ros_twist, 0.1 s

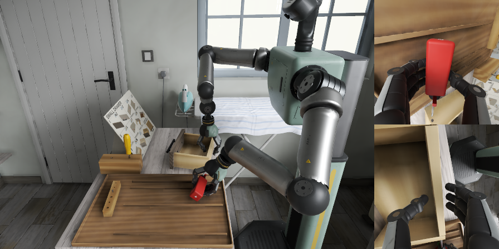R 398 -96 60, -6 1 -100, -97 22 7, 35, tips 0 -26 144, 23 26 147, 0 27 146, -23 26 146. L 454 173 48, 55 -12 -82, 80 -19 57, 35, tips 0 28 145, 23 -25 146, 0 -25 146, -23 -26 146. Base. Camera 483 1022 725, 2 -91 -42, -100 -2 -2

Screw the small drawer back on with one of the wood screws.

right_twist: {linear: {x: 0.000, y: 0.000, z: 0.000}, angular: {x: 0.00, y: 0.00, z: 0.00}}
right_gripper: {position: 0.040}
right_thumb: {thumb_x: 0.000, thumb_y: 0.002, thumb_z: 0.009}
right_index: {index_x: 0.000, index_y: 0.000, index_z: 0.000}
right_middle: {middle_x: 0.000, middle_y: 0.000, middle_z: 0.000}
right_ring: {ring_x: 0.000, ring_y: 0.000, ring_z: 0.000}
left_twist: {linear: {x: 0.000, y: 0.000, z: 0.000}, angular: {x: 0.00, y: 0.00, z: 0.00}}
left_gripper: {position: 0.021}
left_thumb: {thumb_x: 0.000, thumb_y: 0.000, thumb_z: 0.000}
left_index: {index_x: 0.000, index_y: 0.000, index_z: 0.000}
left_middle: {middle_x: 0.000, middle_y: 0.000, middle_z: 0.000}
left_ring: {ring_x: 0.000, ring_y: 0.000, ring_z: 0.000}
cmd_vel: {linear: {x: 0.000, y: 0.000}, angular: {z: 0.00}}
